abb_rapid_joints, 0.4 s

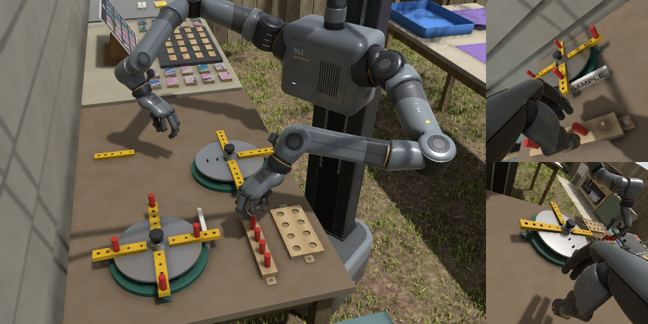R joints 92 94 -104 101 145 -69 -91, 472 -341 99, -2 1 -100, -12 99 1, 44, tips 17 16 123, 26 77 125, 6 77 124, -13 40 66. L joints 43 57 -50 119 44 -69 47, 577 114 85, 0 0 -100, -94 34 0, 34, tips 16 -22 124, 26 -72 125, 6 -72 125, -13 -40 66. Torso joints 566. Base. Camera 1271 654 871, -62 -52 -58, -64 77 0
T_ROB_R: MoveAbsJ [92.2,94.1,-103.9,100.9,144.9,-68.8,-90.9], vmax, fine, tool0;
T_ROB_R: g_MoveTo 44.3;
T_ROB_R: Set_thumb [17.1,16.2,123.3];
T_ROB_R: Set_index [26.3,77.0,124.9];
T_ROB_R: Set_middle [5.6,76.9,124.4];
T_ROB_R: Set_ring [-13.1,40.4,66.3];
T_ROB_L: MoveAbsJ [43.2,57.4,-49.8,119.5,43.6,-68.6,47.4], vmax, fine, tool0;
T_ROB_L: g_MoveTo 33.8;
T_ROB_L: Set_thumb [16.4,-21.6,124.0];
T_ROB_L: Set_index [25.8,-71.7,125.1];
T_ROB_L: Set_middle [5.6,-72.0,124.7];
T_ROB_L: Set_ring [-13.1,-39.9,66.5];
Set_torso [566.4];
Set_base [0.0,0.0,0.0];

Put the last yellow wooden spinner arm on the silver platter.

T_ROB_R: MoveAbsJ [91.0,92.2,-106.3,86.4,147.5,-57.1,-75.7], vmax, fine, tool0;
T_ROB_R: g_MoveTo 44.6;
T_ROB_R: Set_thumb [16.9,16.2,123.3];
T_ROB_R: Set_index [26.3,76.3,124.9];
T_ROB_R: Set_middle [5.6,77.2,125.0];
T_ROB_R: Set_ring [-13.3,40.0,65.5];
T_ROB_L: MoveAbsJ [43.2,57.4,-49.9,119.4,43.5,-68.6,47.3], vmax, fine, tool0;
T_ROB_L: g_MoveTo 34.1;
T_ROB_L: Set_thumb [16.5,-21.4,124.0];
T_ROB_L: Set_index [25.7,-71.7,125.1];
T_ROB_L: Set_middle [5.6,-72.5,124.6];
T_ROB_L: Set_ring [-13.2,-39.9,66.4];
